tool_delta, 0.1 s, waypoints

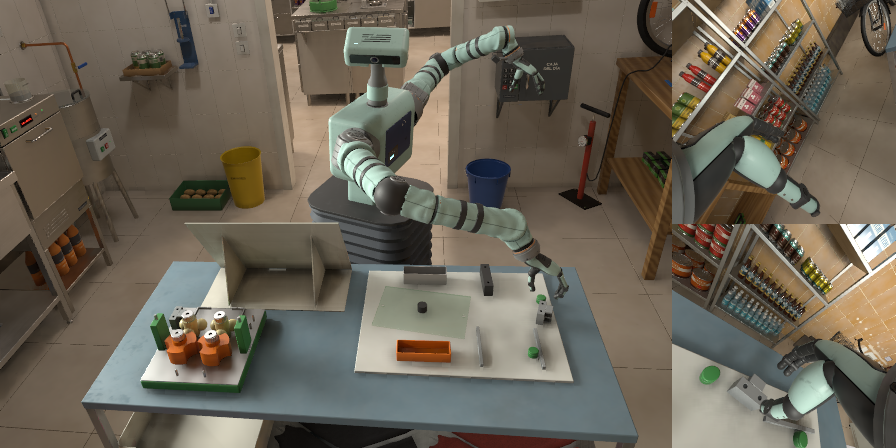R 445 900 1063, 0 100 0, 88 0 -48, 44, tips 13 11 104, 20 68 105, 6 68 105. L 612 673 1875, 0 100 0, -86 0 51, 81, tips 13 10 103, 18 -89 104, 3 -89 105. Base. Camera 1003, -5 53 85, 100 9 0

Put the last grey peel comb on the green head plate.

R504504507500500492501t500500500i500500500m500499500 L500500500500500500500t500500500 B501501500
